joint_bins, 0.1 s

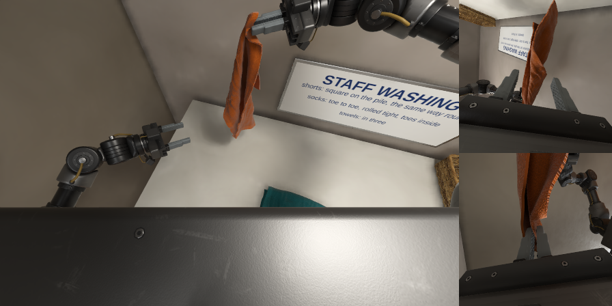R joints 91 40 -91 90 -13 48 -120, 573 -63 584, -15 97 -17, -92 -20 -34, 7. L joints 1 35 -8 114 -50 6 37, 456 162 304, 44 -88 -18, 90 44 0, 60. Torso joints 945. Base. Head 0 63. Camera 114 0 821, 45 0 -89, 0 -100 0

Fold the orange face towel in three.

129 127 125 126 131 132 115 15 131 129 127 125 126 131 128 139 128 128 128 128 128 128
